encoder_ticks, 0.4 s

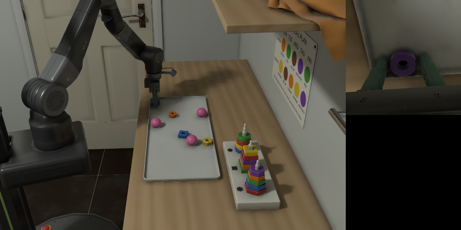R joints -36 52 86 0 42 52, 511 248 819, 0 0 -100, -27 -96 0, 52. Torso joints 463. Base. Camera 154 -1232 1619, 25 83 -50, 95 -30 -3
1639,2642,3030,2052,2520,2635,52,463,0,0,2048

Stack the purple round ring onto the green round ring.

1638,2641,3032,2048,2518,2640,26,463,0,0,2048
